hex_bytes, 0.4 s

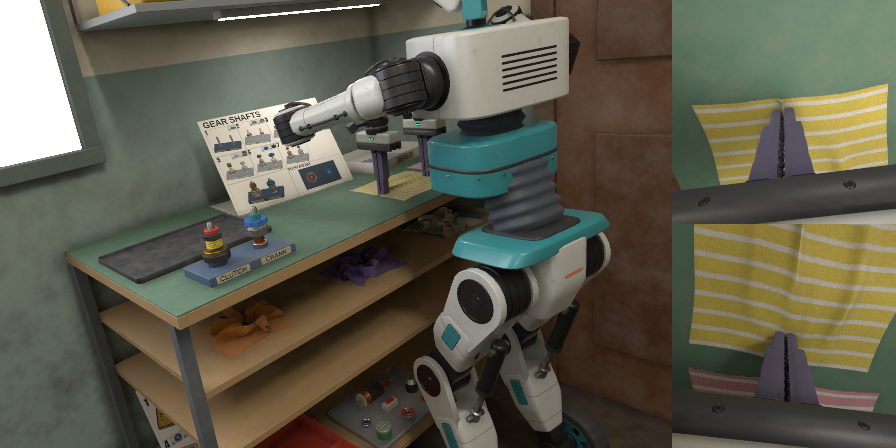R 228 415 1643, 0 100 0, -67 0 74, 2. L 80 415 1509, 0 100 0, -66 0 75, 3. Base. Camera 429, -4 31 95, 99 14 0

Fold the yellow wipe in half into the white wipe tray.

80882073A800800800FFF7FF81F737800800800F4E800800800
